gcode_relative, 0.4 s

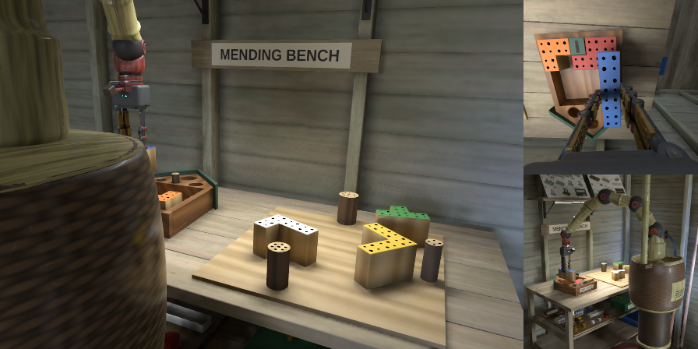R 613 341 1020, 0 1 -100, -9 100 1, 38. Base. Camera -205 -421 1240, 88 39 -26, 41 -91 3

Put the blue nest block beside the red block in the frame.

G91 G1 X0.9 Y-0.2 Z-15.9 A0.0 B0.0 C0.0 S28.2
